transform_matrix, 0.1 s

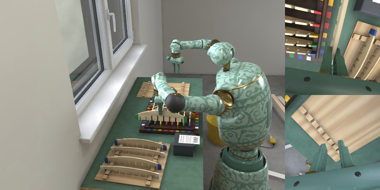R 589 -347 181, 0 0 -100, 98 -18 0, 25. L 466 263 171, -1 1 -100, -25 97 1, 5. Base. Camera -97 1543 1001, 42 -79 -45, -90 -44 -6
right matrix: 0.184 0.983 -0.003 0.589 0.983 -0.184 0.003 -0.347 0.002 -0.004 -1.000 0.181; gripper: 0.025
left matrix: -0.967 -0.253 -0.012 0.466 -0.254 0.967 0.012 0.263 0.008 0.015 -1.000 0.171; gripper: 0.005
base: 0.000 0.000 0.000

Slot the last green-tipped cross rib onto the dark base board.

right matrix: 0.184 0.983 -0.005 0.589 0.983 -0.183 0.005 -0.347 0.003 -0.006 -1.000 0.181
left matrix: -0.968 -0.252 -0.013 0.463 -0.252 0.968 0.003 0.205 0.012 0.006 -1.000 0.171; gripper: 0.000
